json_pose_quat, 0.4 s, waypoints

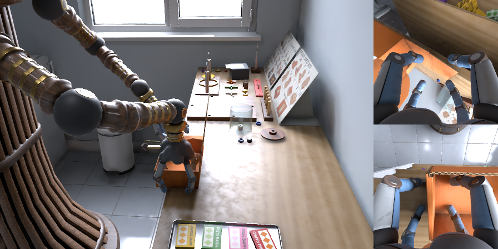R 619 -107 22, 0 -2 -100, 69 72 -1, 97, tips 0 -59 179, 60 -1 179, 2 58 179, -59 0 179. L 577 231 29, 67 -40 -63, -53 33 -78, 89, tips 0 54 179, 54 0 179, 0 -55 179, -54 0 179. Base. Camera 797 -1160 799, -11 88 -45, 99 11 -3
{"right": {"position": [0.619, -0.107, 0.022], "rotation": [0.003, 0.372, 0.928, -0.008], "gripper": 0.097, "thumb": [0.000, -0.059, 0.179], "index": [0.060, -0.001, 0.179], "middle": [0.002, 0.058, 0.179], "ring": [-0.059, 0.000, 0.179]}, "left": {"position": [0.577, 0.231, 0.029], "rotation": [0.213, -0.441, 0.786, -0.376], "gripper": 0.089, "thumb": [0.000, 0.054, 0.179], "index": [0.054, 0.000, 0.179], "middle": [0.000, -0.055, 0.179], "ring": [-0.054, 0.000, 0.179]}, "base": [0.000, 0.000, 0.000]}

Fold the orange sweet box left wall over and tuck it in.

{"right": {"position": [0.617, -0.110, 0.014], "rotation": [0.007, 0.369, 0.929, -0.024], "gripper": 0.096, "thumb": [0.000, -0.058, 0.179], "index": [0.056, -0.002, 0.179], "middle": [0.004, 0.056, 0.179], "ring": [-0.059, -0.001, 0.179]}, "left": {"position": [0.585, 0.232, 0.056], "rotation": [0.214, -0.441, 0.786, -0.376], "gripper": 0.090, "thumb": [0.000, 0.055, 0.179], "index": [0.055, 0.000, 0.179], "middle": [0.000, -0.054, 0.179]}}
